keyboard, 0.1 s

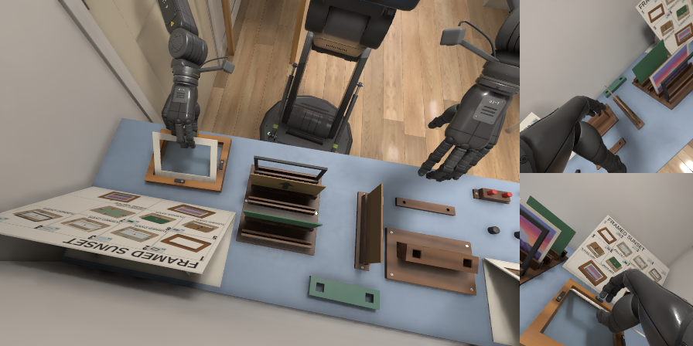R -178 585 312, -6 91 -42, -12 -42 -90, 20, tips 15 29 124, 23 63 125, 6 64 125, -10 40 62, -22 40 56. L 354 453 226, 0 100 0, 35 0 94, 96, tips 15 12 123, 21 -106 124, 4 -106 125, -13 -107 122, -28 -104 102. Base. Camera 1446, 1 94 35, 100 -1 0

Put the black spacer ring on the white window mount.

R> d1 f6 w3 i1 z7 thumb 0 -2 0 index 0 1 0 middle 0 1 0 little 0 0 1
